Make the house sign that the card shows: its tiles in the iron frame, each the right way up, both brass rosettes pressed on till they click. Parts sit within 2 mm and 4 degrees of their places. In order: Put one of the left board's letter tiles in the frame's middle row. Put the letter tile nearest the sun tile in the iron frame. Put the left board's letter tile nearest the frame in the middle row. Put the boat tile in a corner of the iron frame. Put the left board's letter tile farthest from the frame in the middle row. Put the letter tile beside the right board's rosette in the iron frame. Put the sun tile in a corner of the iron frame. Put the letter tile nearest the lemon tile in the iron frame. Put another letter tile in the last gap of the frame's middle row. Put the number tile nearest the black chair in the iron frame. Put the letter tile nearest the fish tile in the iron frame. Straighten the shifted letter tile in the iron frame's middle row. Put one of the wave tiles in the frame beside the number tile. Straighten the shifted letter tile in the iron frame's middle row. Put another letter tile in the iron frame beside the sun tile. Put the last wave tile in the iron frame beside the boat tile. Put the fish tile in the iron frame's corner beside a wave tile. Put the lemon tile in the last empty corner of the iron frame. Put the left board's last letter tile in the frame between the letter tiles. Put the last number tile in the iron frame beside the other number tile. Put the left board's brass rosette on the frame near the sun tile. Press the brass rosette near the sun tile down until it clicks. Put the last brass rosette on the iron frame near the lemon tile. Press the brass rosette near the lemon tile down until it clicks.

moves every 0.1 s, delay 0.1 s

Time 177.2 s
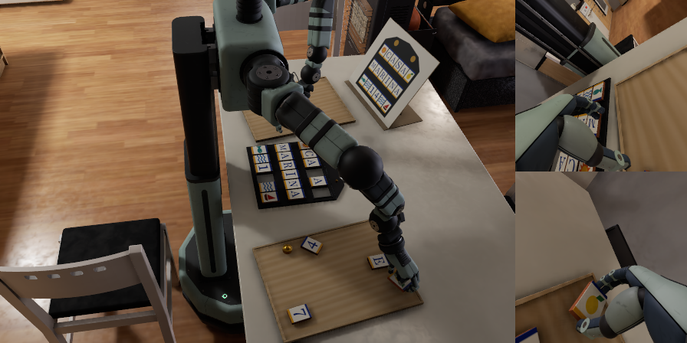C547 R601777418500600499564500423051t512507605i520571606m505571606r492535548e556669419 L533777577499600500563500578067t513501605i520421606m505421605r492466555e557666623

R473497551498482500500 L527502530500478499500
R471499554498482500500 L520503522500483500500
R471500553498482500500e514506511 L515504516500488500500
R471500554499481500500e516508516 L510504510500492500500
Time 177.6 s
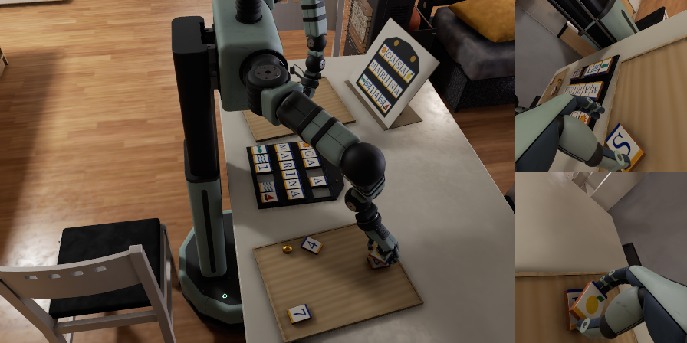C547 R590776439500600496581498441051t513508604i520571606m505571606r492536547e557668420 L544778589500600500537500593067t513501605i520421606m505421605r492466555e547665636

R471500554499481500500e518512520 L505502505500496500500
R470500554498481500500e520518523
R470499553498482499500
R470499554499481499500 L499500500
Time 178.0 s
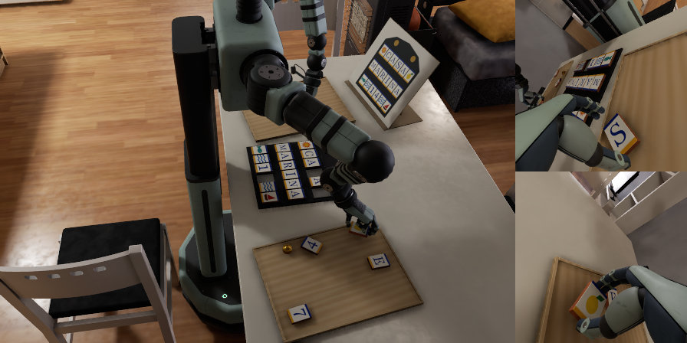C547 R578776462502600494594496466051t513508604i520571606m505571606r492536547e564674427 L547779591499600500532501595067t513501605i520421606m505421605r492466555e545666638

R471500553499481499500
R471500554499481499500
R471500553499482499500
R474500547499484499500
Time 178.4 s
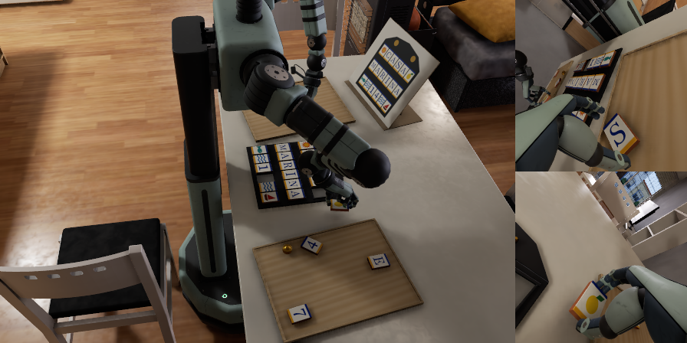C547 R567776485505600493600494493051t513508604i520571606m505571606r492536547e567688436 L547779591499600500532501595067t513501605i520421606m505421605r492466555e545666638

R478502540499486499500
R483505530500489500500
R488507522500492500500
R492507513500495499500
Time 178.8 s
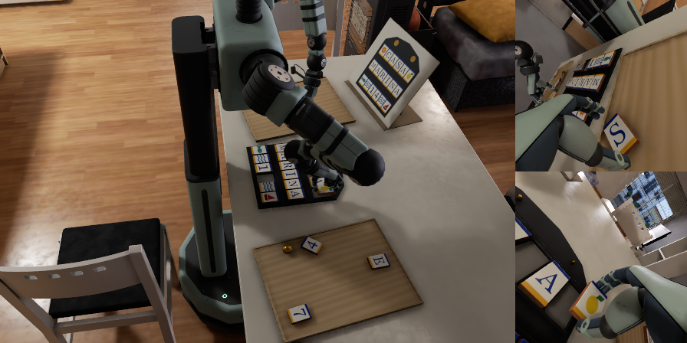C547 R559778500507599492599494512051t513508604i520571606m505571606r492536547e568698447 L547779591500600500532501595067t513501605i520421606m505421605r492466555e545666638

R495506507
R498504502500499500500
hold
R499500499
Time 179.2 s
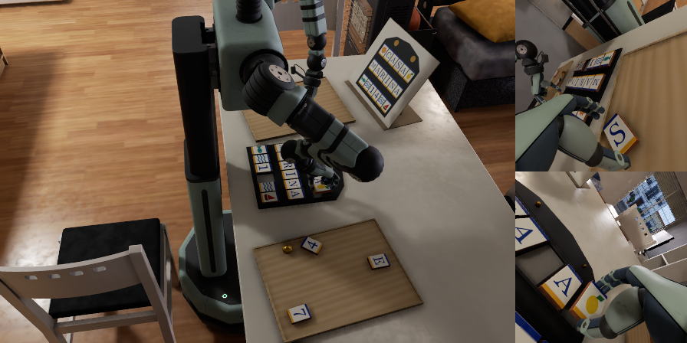C547 R557780503508599492599493515051t513508604i520571606m505571606r492536547e569701452 L547779591500600500532501595067t513501605i520421606m505421605r492466555e545666638

hold
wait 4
R500500498 L500499499
hold
hold
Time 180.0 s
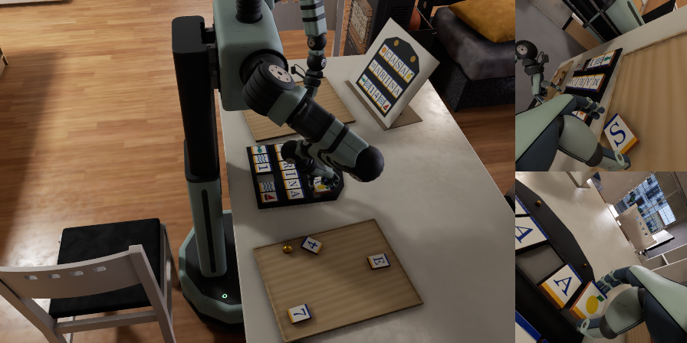C547 R557780503508599492599493515051t513508604i520571606m505571606r492536547e569701452 L547779591499600500532501595067t513501605i520421606m505421605r492466555e545666638

L499499499
hold
R499500499 L499500499
R499503500500500499500 L499505497
R499506500 L499510496
R499507500501500499500 L500512497
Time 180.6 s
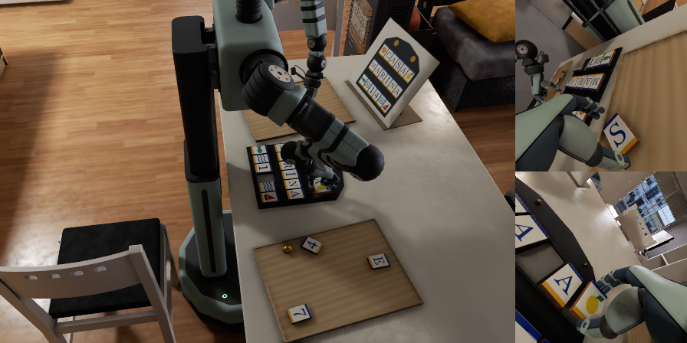C547 R557781503509599492599492515051t513508604i520571606m505571606r492536547e569701453 L547780590499600500532501595067t513501605i520421606m505421605r492466555e545667637

R499506500 L500511498i500501500m500502500
R500505500 L499508499i500499500m500501500
R499504499 L499505500t500496500i500502500m500503500
R497502500 Lt500500499i500501500m500501500
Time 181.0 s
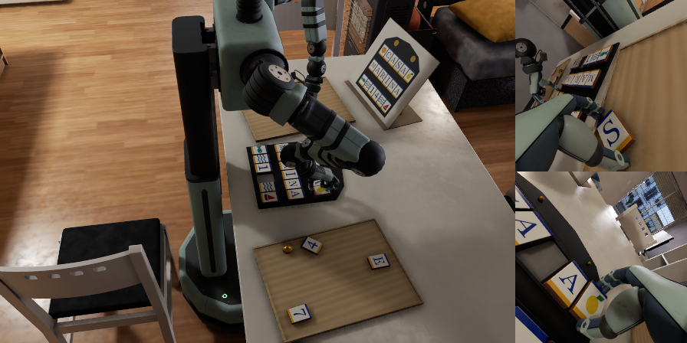C547 R557784503509599493598492515051t513508604i520571606m505571606r492536547e571701457 L547785590499600499532501595067t513501605i520421606m505422605r492466555e547671636

R496501501 Lt500497500i500504500m500504500
R498501501502500502500 Lt500495500i500506500m500505500
R499502500504500505500 Li500509500m500505500
R500502499505499506500t502515499m499491498 Li500504500m500505500
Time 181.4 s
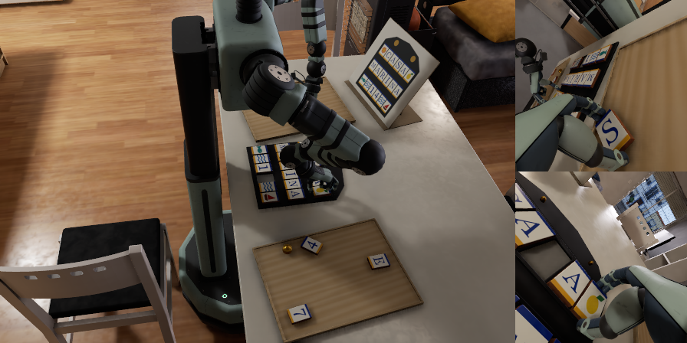C547 R557784504507600495599493515051t512508604i519572606m505572606r492536547e571701458 L547785590499600500532501595057t513496605i520426606m505427605r492466555e547671635

R500502498505500505500t502511500i500494500m499493499 Lt500496500i500504500m500504500
R500501498503500503500t500504500i500498500m500498500 Li500501500m500502500
Rt499500500i500501500m501501500 Lt500490500i500503500m500503499r500500498
Lt500485499i500506500m500506499
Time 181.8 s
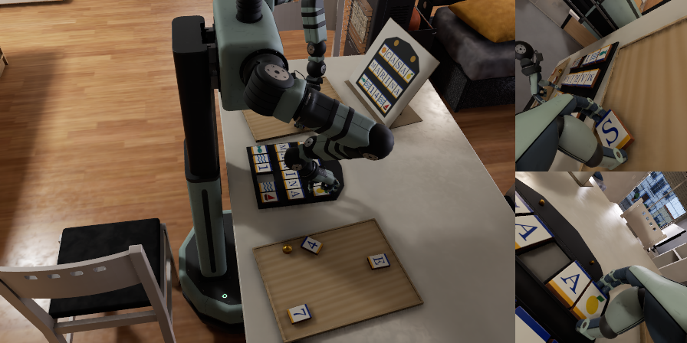C547 R557785503502600500599498515052t513507605i520572606m505571605r492536547e576694465 L547785590500600499532501595053t513495605i520429606m505429605r492466555e547671635

Rt500499500i500501500m500501500 Lr500500497
R499500499i500501500m500501500 Lt501485499i499508499m500508499
Rt500497500i500503500m500503500 Lr500500498
Rt500494500i500506500m500506500r500499502 Lr500500498
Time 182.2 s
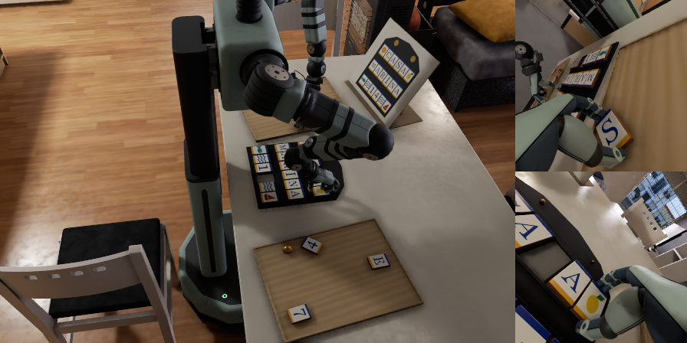C547 R557785503502600500599498515056t512506605i520574606m505574605r492536547e576694465 L547785590499600499532501595051t513493605i520429605m506429605r492466552e547671635

Rt500495500r500498505 Lr500500498
Rt500497500i500503500m500502500r500498506
Ri500499500r500499505 L499498499i500507500r500500498
Rm500499500r500500504 L499493499
